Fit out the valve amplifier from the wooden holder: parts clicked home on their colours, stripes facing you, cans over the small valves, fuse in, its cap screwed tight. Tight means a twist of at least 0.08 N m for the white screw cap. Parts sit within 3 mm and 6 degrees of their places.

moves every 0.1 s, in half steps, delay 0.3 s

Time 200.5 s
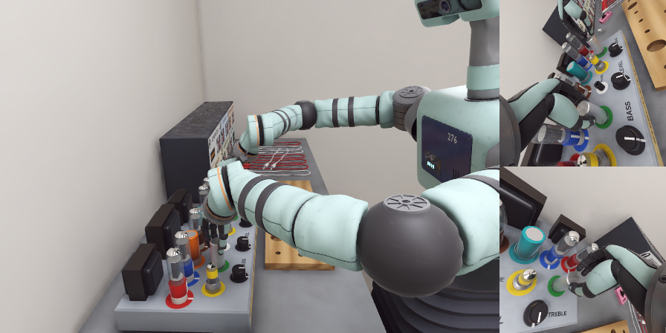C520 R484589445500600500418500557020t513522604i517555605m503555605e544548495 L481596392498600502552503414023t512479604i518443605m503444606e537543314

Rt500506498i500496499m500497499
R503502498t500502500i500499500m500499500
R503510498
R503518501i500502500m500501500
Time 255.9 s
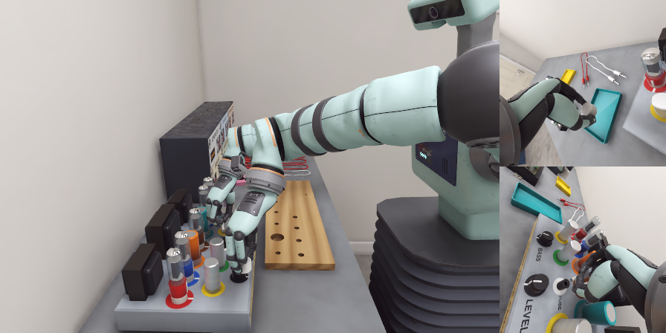C520 R481595410496600496439494421000t515530590i516545592m506537558e545561485 L496578354500600500547500588011t513477604i513444605m505463557e556510323

hold
hold
hold
R502496503
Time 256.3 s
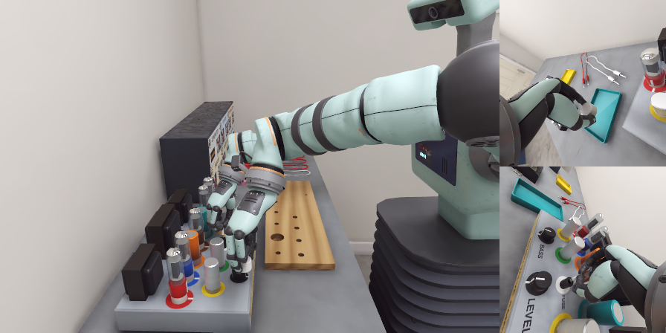C520 R481597410496600496439494421000t515530590i516545592m506537558e545563485 L496578354500600500547500588011t513477604i513444605m505463557e556510323

R503494505
hold
hold
hold
R501502502498500501500
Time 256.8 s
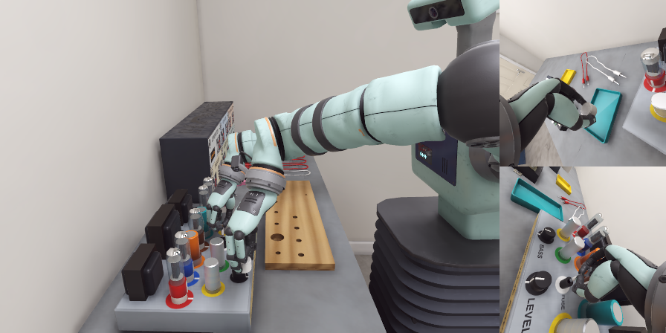C520 R481597410496600496438494421000t515530590i516545592m506537558e545563485 L496578354500600500547500588011t513477604i513444605m505463557e556510323

R500506500
R501508502499500503500
R501508502
hold
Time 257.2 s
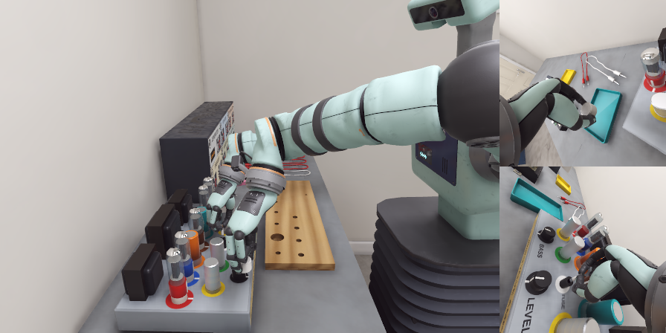C520 R481597410495600495438493421000t515530590i516545592m506537558e546563485 L496578354500600500547500588011t513477604i513444605m505463557e556510323

R504498503
hold
hold
R503506501
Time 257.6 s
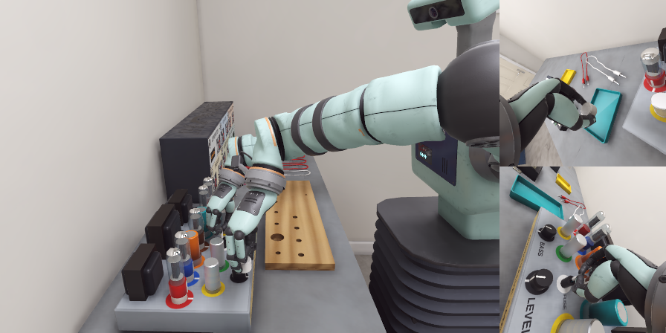C520 R481599410494600495439492421000t515530590i516545592m506537558e546564485 L496578354500600500547500588011t513477604i513444605m505463557e556510323

R503516501
R504518503
R504516503
hold
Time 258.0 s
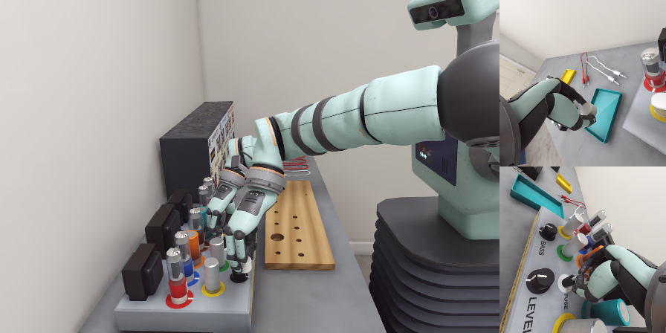C520 R481601410495600495439493421000t515530590i516545592m506537558e546565485 L496578354500600500547500588011t513477604i513444605m505463557e556510323

hold
hold
Rt501501500i500498499
R501498502t500500499i500499500
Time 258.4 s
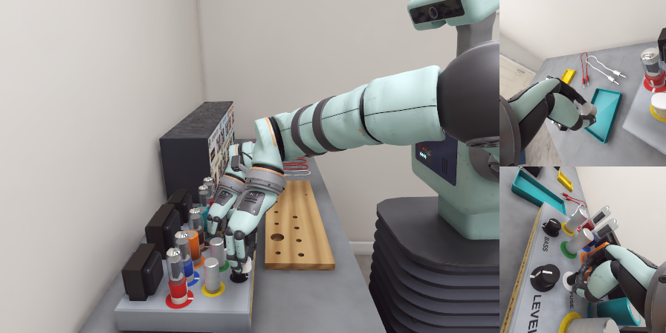C520 R481604410494600495439493421000t515530590i516545592m506537558e547567484 L496578354500600500547500588011t513477604i513444605m505463557e556510323

Rt500499500i500501500
Rt500498500i500502500
Rt500498500i500503500
Rt500497500i500503500
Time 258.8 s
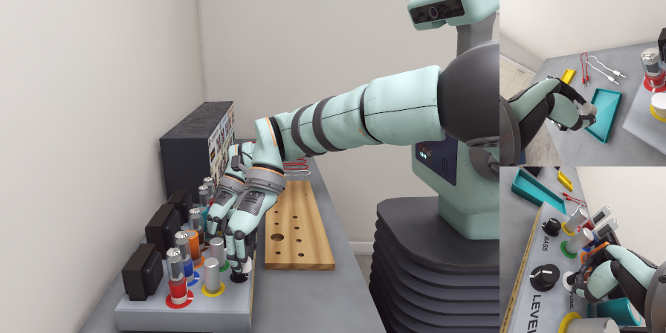C520 R481604410494600495439493421000t515529590i516545593m506537558e547567484 L496578354500600500547500588011t513477604i513444605m505463557e556510323

Rt500495500i499508499m500500502
Rt500497500i499506499m500500503 Lt502496499i500504499
R504496503t500499500m500500503
Ri499501500m500500502
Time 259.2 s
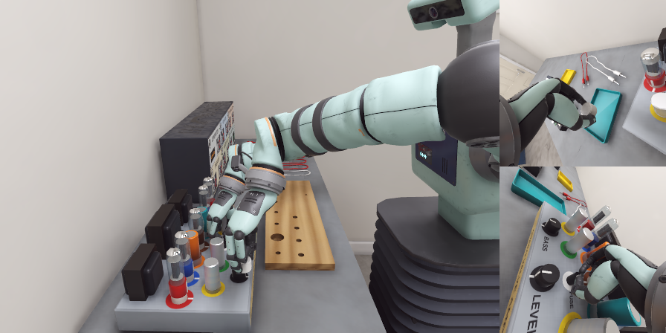C520 R481604410494600495439493421003t515527590i516548593m506537558e547567484 L496578354500600500547500588011t513477604i513444605m505463557e556510323

R504482503t500495500i499506500m500500502
R505454504t499489501i498511500
R512442525499508498500t498485501i498515500 Lt499496499
R525446557499520498500t498488501i498512501
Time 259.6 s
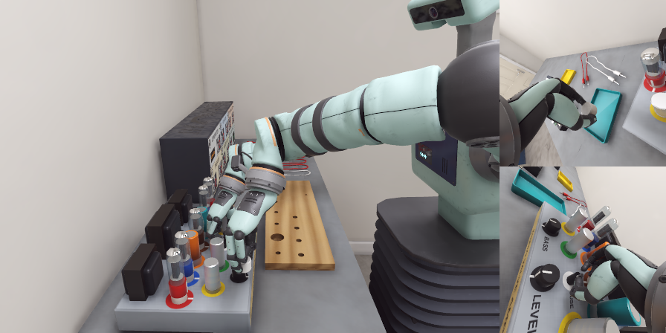C520 R481604410495600495439493421008t515525590i515554592m506536561e547567484 L496578354500600500547500588011t514477604i513444605m505463557e556510323

R534458582501528497500 L500498516
R539468595501532497500 L494502542
R541476599501532497500 L488508564
R540478597500532496500 L482512583
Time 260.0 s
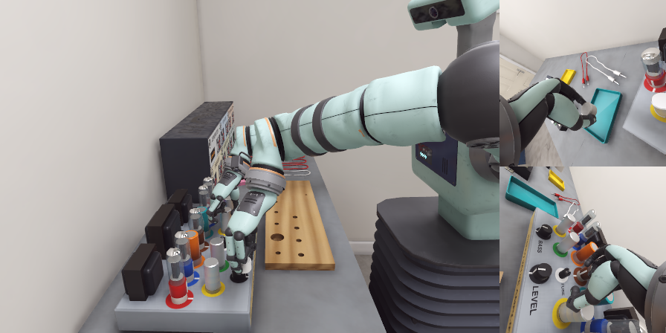C520 R484593418494600495431493428030t513510592i513569592m506536562e546564492 L496578355500600500547500588011t513477604i513444605m505463557e556510323

R539478595502534495500 L481512593
R540480597503534496500 L480512596t500495499
R540478597503534496500 L479512594i501505499
R542476596502534495500 L481514593m500500499
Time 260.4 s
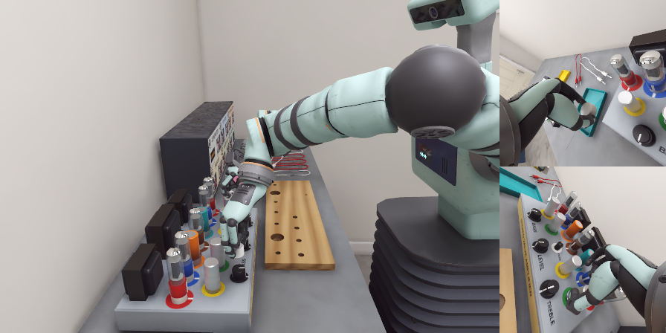C520 R492588439495600496415494447033t513508592i512571593m506536562e552562512 L492581370500600500547500588011t513477604i513444605m505463557e549511333

R541476594500534496500 L481514593
R539478595501534497500 L481514593
R539478595503534496500 L480518584
R539478595502534495500 L482528571
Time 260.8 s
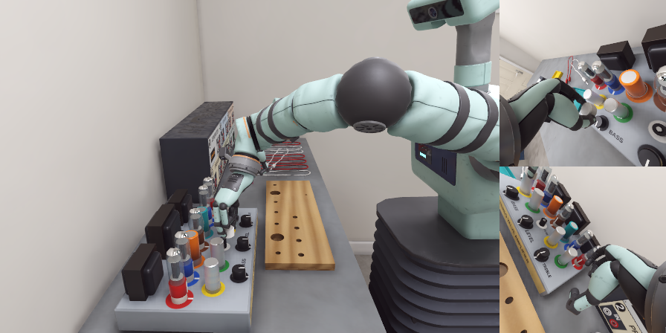C520 R501583460497600498404496471033t512508592i512571593m506536562e560557529 L487584391500600499547500588011t513477604i513444605m505463556e541514353

R534480582503530496500 L490536549
R528484562503522496500 L497540520
R519488538501514497500 L500532500
hold
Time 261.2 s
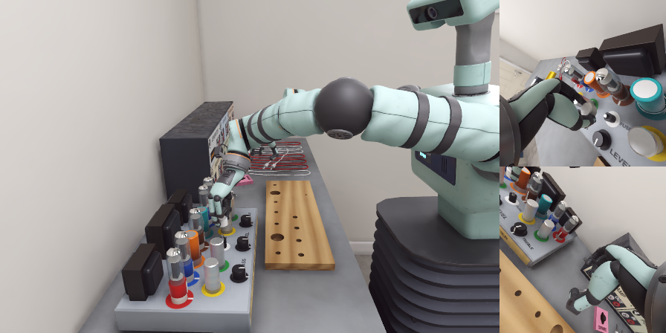C520 R509579481498600499400498496033t512508592i512571593m506536562e572549543 L483590409500600499547501588011t513477604i513444605m505463556e538521372

R503496501502502499500
R502496499
hold
hold
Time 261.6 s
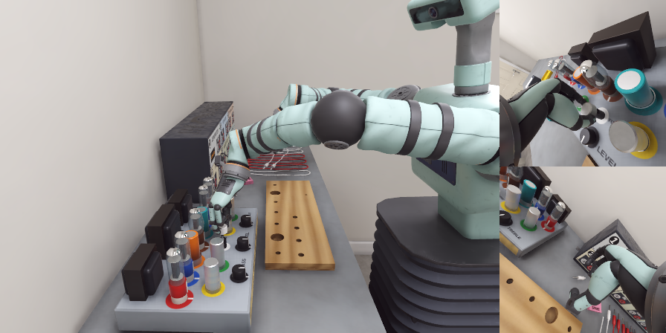C520 R512578489499600500400499505033t512508592i512571593m506536562e579545548 L482596410500600500547501588011t513477604i513444605m505463556e537527376

R503496496
R502496495 L503496496
R502496495
L503498496
hold
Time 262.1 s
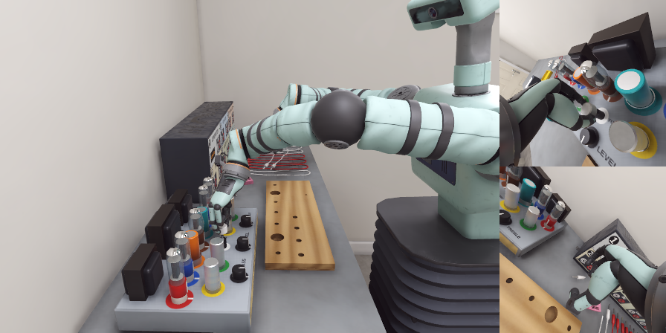C520 R512578489500600500400500505033t512508592i512571593m506536562e579544548 L482595410499600500547501588011t513477604i513444605m505463556e537526375

hold
L503504496502500499500
L503512494
L502514495
L502514495
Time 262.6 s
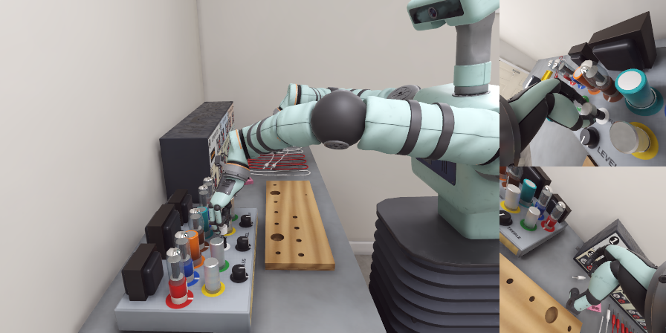C520 R512578488500600500400500505033t512508592i512571593m506536562e579544547 L482596410499600500547501588011t513477604i513444605m505463556e537526375

L503508496
L503500498500498500500
hold
hold
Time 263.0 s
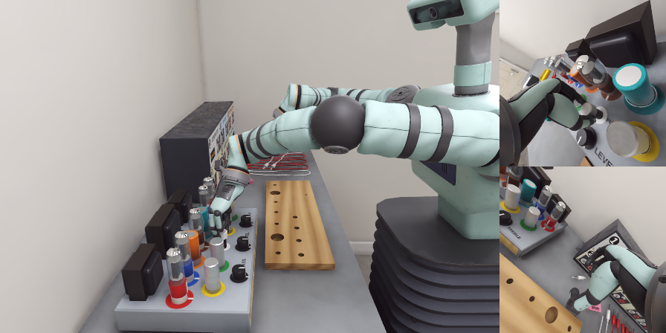C520 R512578488500600500400500505033t512508592i512571593m506536562e579545547 L482599410500600500547500588011t513477604i513444605m505463556e537529375

L501498497500538500500t501494499
L501498497500576500500i500505499
L503498496500588500500t501492499i501507499m500499499
L503498496500588500500t501492498i501508498m500499498
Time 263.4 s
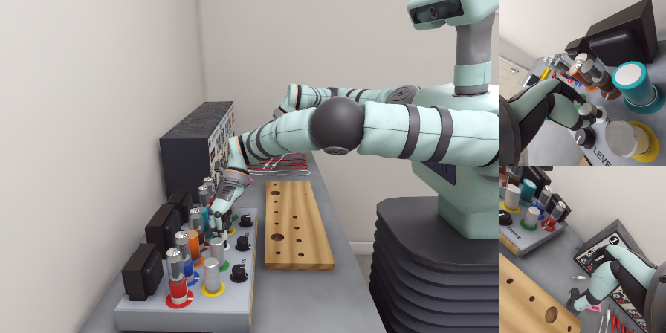C520 R512578488500600500400500505033t512508592i512571593m506536562e579545547 L482599410500600500546500589011t513477604i513444605m505463556e537529375

R501498497 L502498499500588500500t500491498i501510498
L502498499502588499500t500490497i501511497m500500498
L502498499502588499500
L503498498502588499500
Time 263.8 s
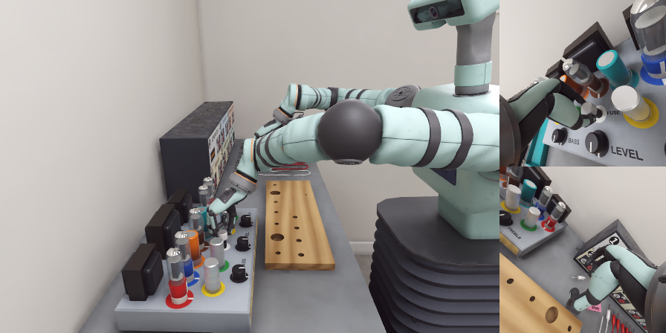C520 R512578488500600500400500505033t512508592i512571593m506536562e579545547 L482599409500600499589500545011t514476604i513444605m505463555e537528358

L503498498500588500500
L504498500500588500500
L504498500502588499500
L504498500502588499500t500492498
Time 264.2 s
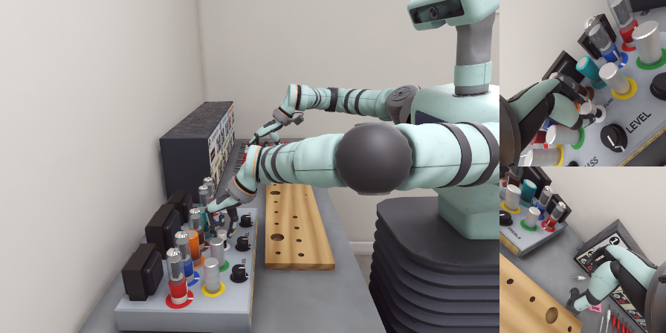C520 R512578488500600500400500505033t512508592i512571593m506536562e579545547 L482599409501600499598499479010t513475604i512444605m505463553e540533342

L502498499500588500500
L504498500500588500500
L504498500502590499500
L504498500502584499500
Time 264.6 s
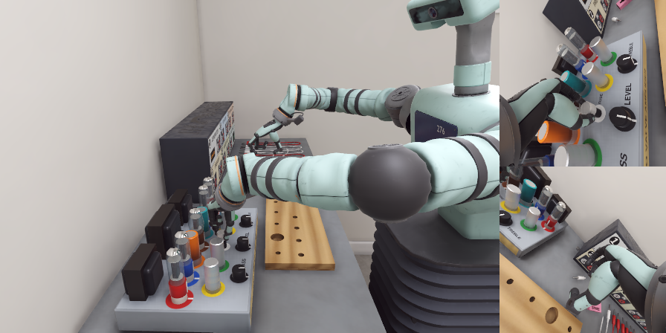C520 R512578488500600500400500505033t512508592i512571593m506536562e579545547 L482600409500600499564499423010t512475604i512443605m505463553e542538336

L507498501500552500500
L507496501500518500500
L506496499
Lt504491498i502511497
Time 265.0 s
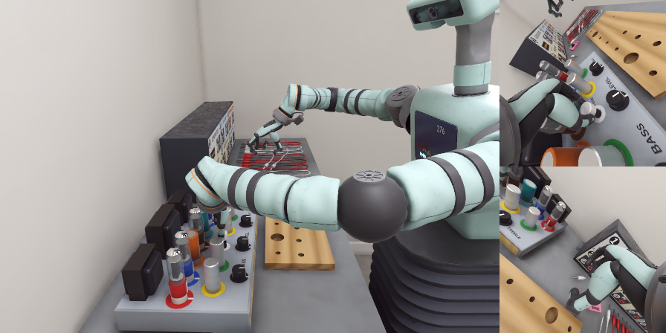C520 R512578488500600500400500505033t512508592i512571593m506536562e579545547 L482600409500600500503500400010t511475604i512443605m505463553e539549344

L505498497498500501500t503493499i502508498
Lt501498500i501503500
Lt500501500i500499500
Lt500501500
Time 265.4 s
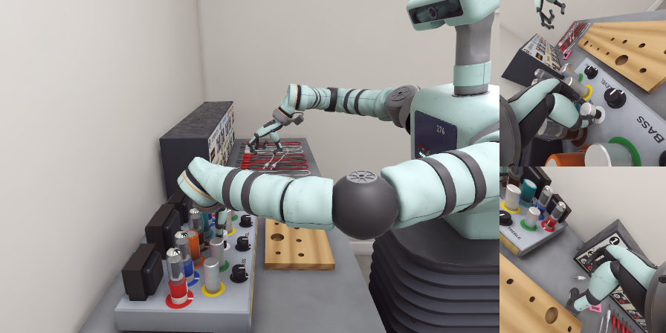C520 R512578488500600500400500505033t512508592i512571593m506536562e579545547 L482600410500600501495501400010t510476604i512444605m505463553e539550346

Lt500502500i500498500
Lt500502500i500498500
Lt500503500i500497500
hold
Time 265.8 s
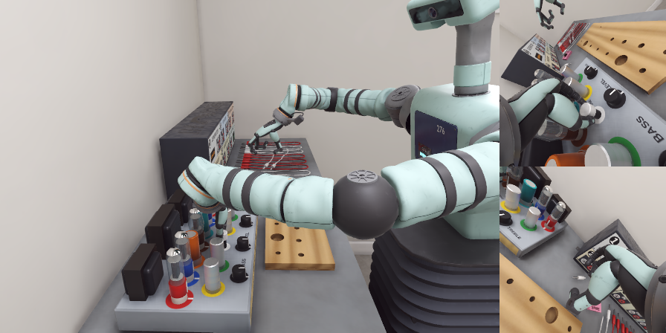C520 R512578488500600500400500505033t512508592i512571593m506536562e579545547 L482600410500600500495500400013t510478604i512442605m505463553e539550346

Lt501503500i500499500m500501504
Lt502502500m500501506
L503496498500494500500m500501506
L502496499500462500500m500500505e507486471
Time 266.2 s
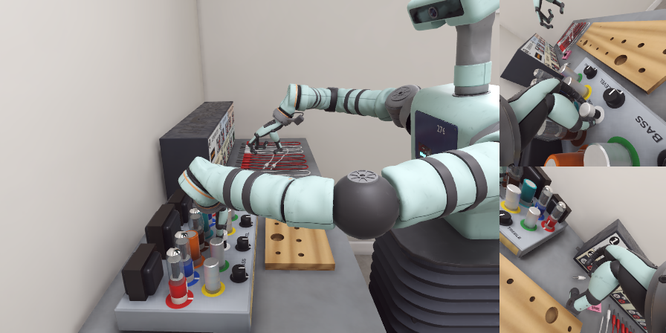C520 R512578488500600500400500505033t512508592i512571593m506536562e579545547 L482600409500600500495500400017t510480604i512439605m505463553e539550346

L502496499498428501500t501501500m500500504
L503496498498414501500m500500502
L503496498501412502500m500499501
L503496501503414501500
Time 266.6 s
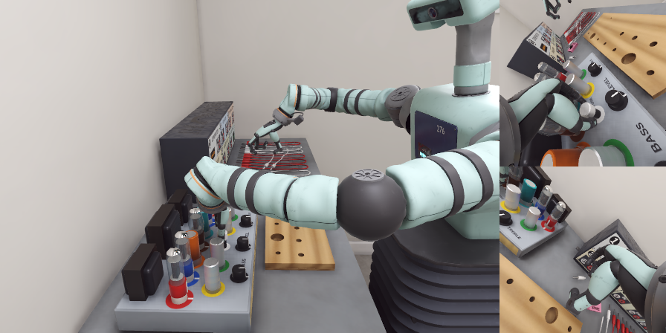C520 R512578488500600500400500505033t512508592i512571593m506536562e579545547 L482600409500600499508499400018t512482604i512439605m505464560e539548343

L504496503502414499500
L503496501500412500500m500500501
L500496500501410502500
L500496500501410502500e487480551
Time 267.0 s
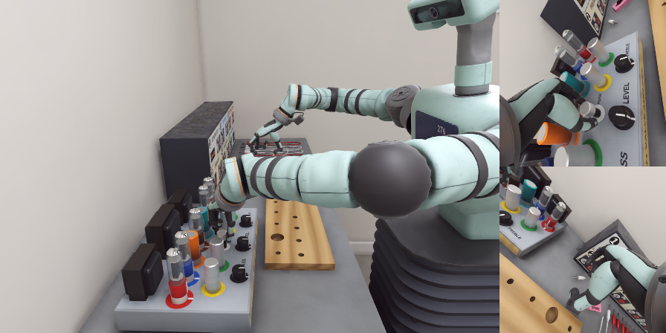C520 R512578488500600500400500505033t512508592i512571593m505536562e579545547 L482600409501600499573499432019t512483604i512439605m505463562e541536337

L502496499501410502500
L502496499498410501500
L502498499498410501500
L502498499500410500500e491492587
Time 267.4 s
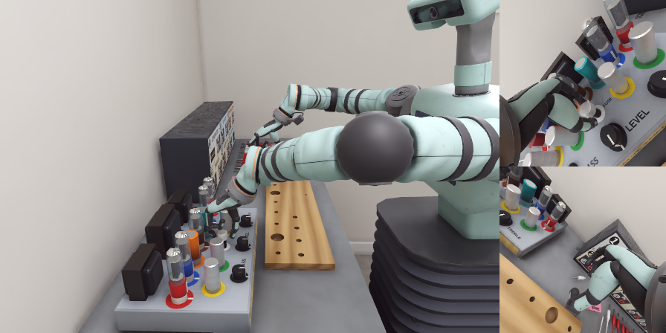C520 R512578488500600500400500505033t512508592i512571593m506536562e578545547 L482600409501600500600499492019t512483604i512439605m505463562e539529344

L502496499499412498500
L502496499499412498500
L504496500500416500500
L504496500500448500500
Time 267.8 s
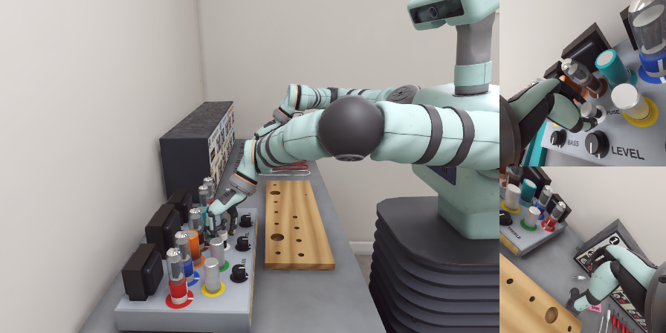C520 R512578488500600500400500505033t512508592i512571593m505536562e578545547 L482600409500600501582500557019t512483604i512439605m505463562e537526360

hold
hold
Lt500498500i500504500
Lt500495500i500506500
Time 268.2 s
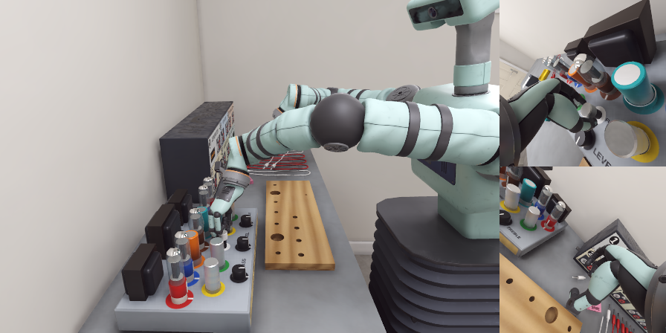C520 R512578488500600500400500505033t512508592i512571593m506536562e578545547 L482600410500600500547500588019t512483604i512439605m505463562e537528375

Li500506500
Lt500496500i500506500
Lt500496500i500506500
Lt500499500i500504499
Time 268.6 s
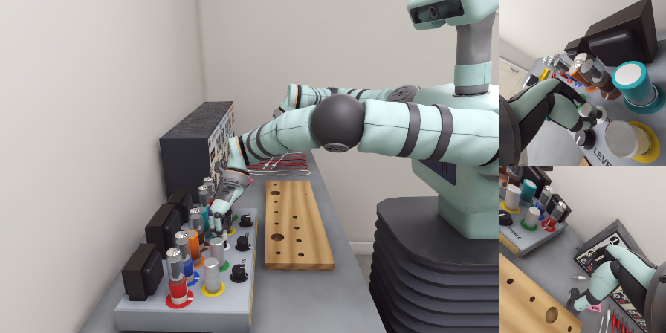C520 R512578488500600500400500505033t512508592i512571593m506536562e578545547 L482600409500600500547500588014t513480604i512443606m505463562e537528376

Lt500495499i501507498m500500499
Lt501491497i502510496m500500497
L502498499500506500500t501490497i502511496
L502496499500536500500t501489497i502512496m500500497
L503496498500570500500m500500497
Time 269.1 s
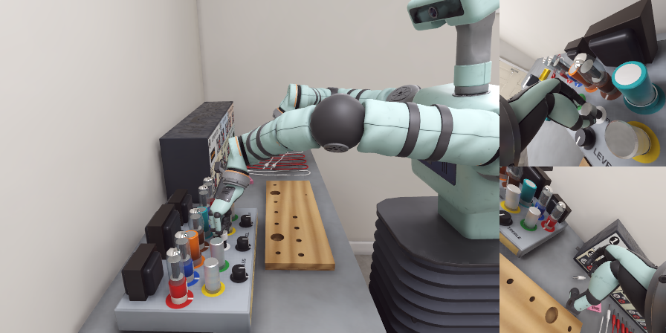C520 R512578488500600500400500505033t512508592i512571593m506536562e578545547 L482600409500600500547500588011t512478604i513446606m505463562e537528376

L503496498500586500500i502512497
L503496498500588500500m500500497
L503496498502588499500
L503496501502588499500e509516422
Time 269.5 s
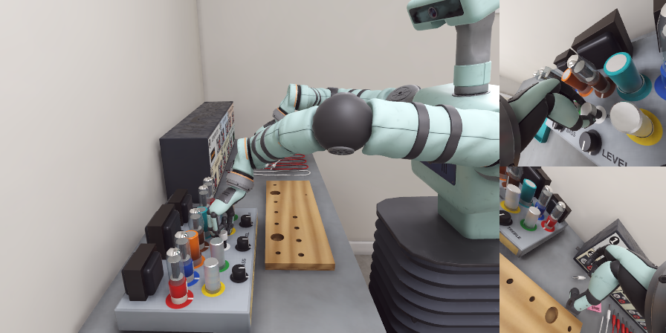C520 R512578488500600500400500505033t512508592i512571593m506536562e578545547 L482600409501600500575500566010t513477604i513446605m506463558e537527368

L504496500500588500500m500500498
L503496498500588500500
L503496498502588499500e513518449
L506496499502588499500t501491498m500499498
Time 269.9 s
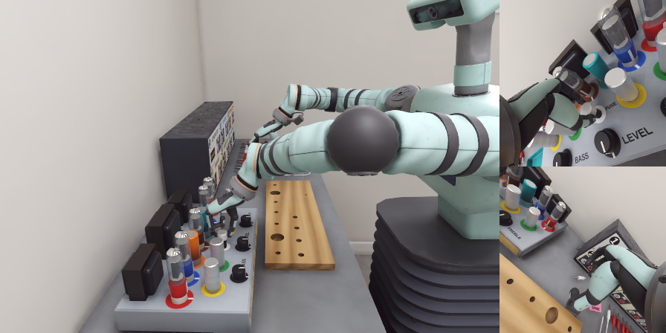C520 R512578488500600500400500505033t512508592i512571593m506536562e579545547 L482600409501600499600499504009t513476604i513445606m506463556e538528350

L506496499502586499500
L503496498502586499500
L503496498501588497500
L504496500501588497500
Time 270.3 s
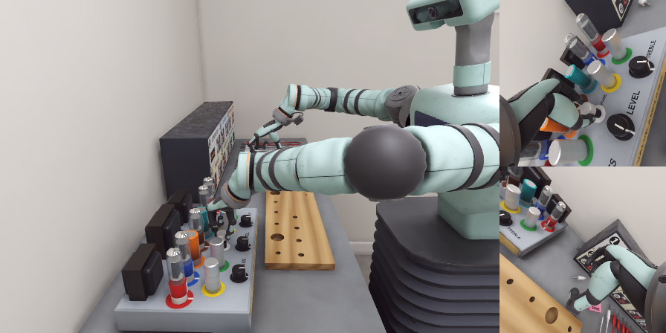C520 R511578488500600500400500505033t512508592i512571593m506536562e579545547 L482600409500600499580499441009t513475604i513444606m506463553e541532339

L504496500502588499500
L506496499502584499500
L506496499502552499500
L506496499502518499500
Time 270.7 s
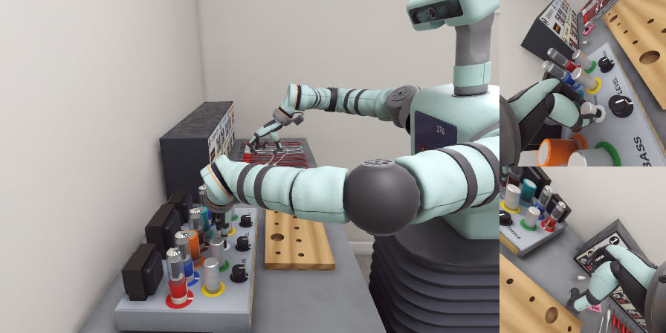C520 R512578488500600500400500505033t512508592i512571593m506536562e579545547 L481600409500600499527499404010t513475604i513444606m506462553e541543338

hold
hold
Lt501494498i501510497
Lt500498499i500504499
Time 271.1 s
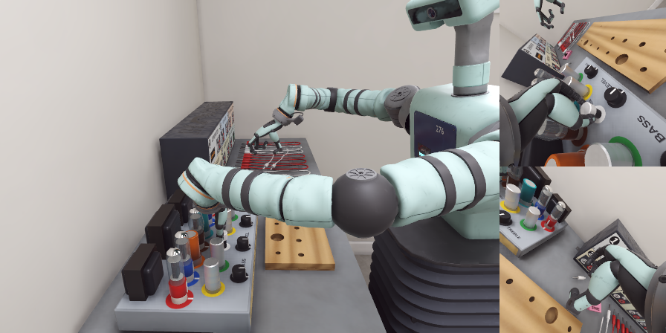C520 R512578488500600500400500505033t512508592i512571593m506536562e579545547 L482600410500600501495501400010t512476604i513445606m506462553e539549346

Lt500501500i500499500
Li500499500
Lt501502500i501498500
Lt501502500i501498500
Lt501505500i501495499m500500501
Lt500504500m500501505
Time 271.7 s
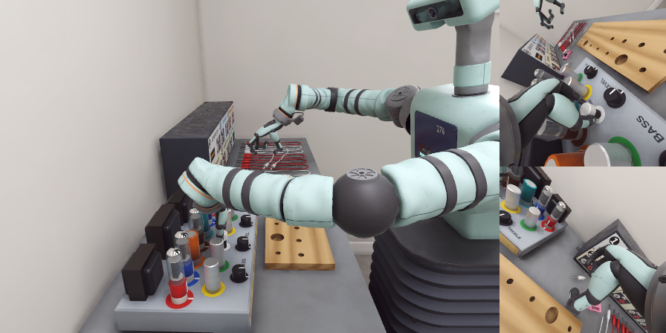C520 R512578488500600500400500505033t512508592i512571593m506536562e579545547 L482600410500600501495501400013t512477604i512442606m506462553e539549346

Li500498500m500502506
Lm500501506
L503496498498494501500m500500505
L503496498498462501500
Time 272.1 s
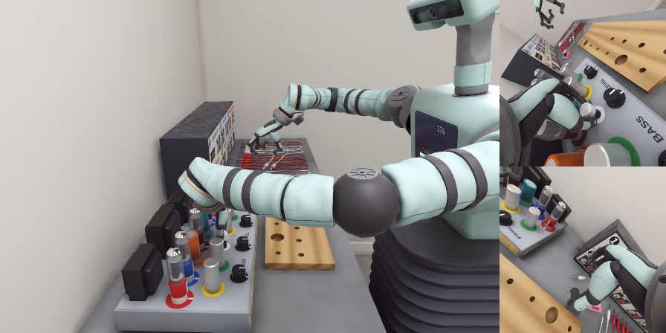C520 R512578488500600500400500505033t512508592i512571593m506536562e578545547 L482600409500600500495500400018t513481604i513438605m506463556e539549346

L503498498500428500500e512468452
L503496498500414500500
L503496498500412500500m500500501
L503498501503414501500
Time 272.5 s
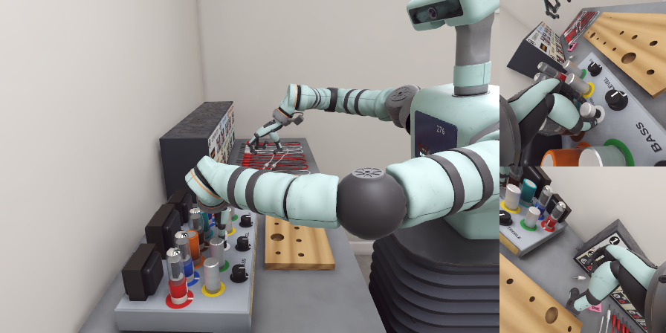C520 R512578488500600500400500505033t512508592i512571593m506536562e578545547 L482600409500600499515499401019t512482604i513438606m506464561e539548343

L503496501503414501500
L503496501500412500500
L500496500500410500500
L500496500501410502500e486482553
